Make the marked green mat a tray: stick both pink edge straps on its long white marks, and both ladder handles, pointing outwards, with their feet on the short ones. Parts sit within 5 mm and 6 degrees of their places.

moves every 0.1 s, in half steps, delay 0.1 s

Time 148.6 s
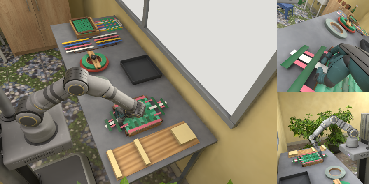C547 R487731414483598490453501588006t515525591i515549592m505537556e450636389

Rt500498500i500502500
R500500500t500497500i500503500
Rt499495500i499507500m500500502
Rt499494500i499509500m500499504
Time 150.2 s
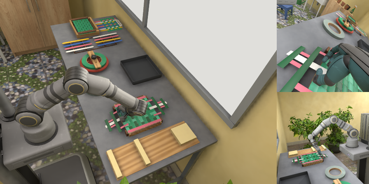C547 R490727415483598490453501588010t514523591i514555592m505537562e450636390

R516500505t501501500i501494500
Rt501502500i501494500
Rt500503500
Rt500504500
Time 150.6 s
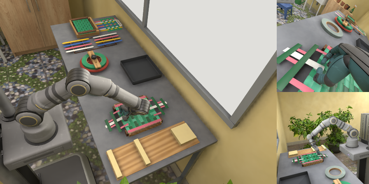C547 R492727416482598490453501588004t515525591i515548592m505537562e451638390

hold
Rt500504500
Rt500504500
Rt500501499i500498499
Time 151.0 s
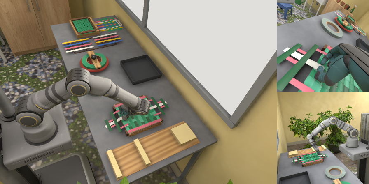C547 R492727416483598490453501588000t515529591i516547592m505537562e451638390

Rt500503498i500496498m500500498
Rt500501500i500501500m500500501
R502506501i500502500m500500501
R502510501
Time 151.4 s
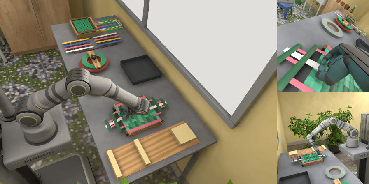C547 R492727416483598490453501588000t515532590i516545591m505536562e451638390

R502514501
R501512498
R501510498
R501508498
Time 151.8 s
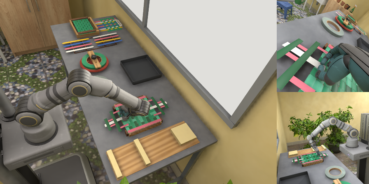C547 R492729416482598490453501588000t515532591i516547591m505537563e452639390

R500508500
R500508500
hold
hold
R498480499t500502499i500498499m500500499
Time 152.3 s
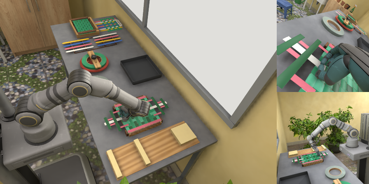C547 R493730416483598490453501589000t515532590i516547591m505537563e453640390

R496450500t500503499i500497499m500500498
R490410497t500496505i499504505
R482388494t499478513i497521513m499500500
R480382491t498470514i496532513m500500501
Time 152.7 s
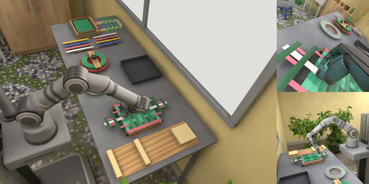C547 R492723416483598490453501588000t515533590i516546592m505537561e450635390

R479390492t498472509i498527508
R485410494t499481503i500517502m500500501
R490432497t499490500
R497462498
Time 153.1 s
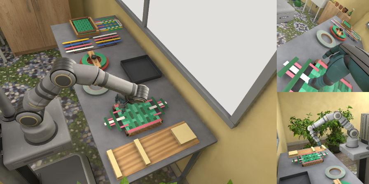C547 R488702414483598490453501589044t513501604i512579605m505537562e441626389

hold
Rt500499500
R501500498
hold
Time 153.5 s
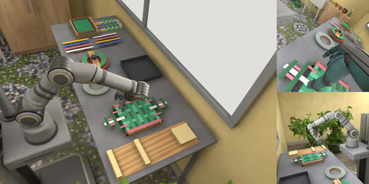C547 R488699414483598490453501588048t513498604i513580605m505537562e439624389

hold
hold
hold
hold
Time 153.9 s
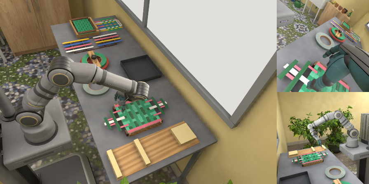C547 R488699414483598490453501588048t513498604i513580605m505537562e439624389

hold
hold
hold
hold
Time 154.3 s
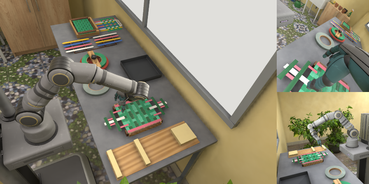C547 R488699414483598490453501588048t513498604i513580605m505537562e439624389

done
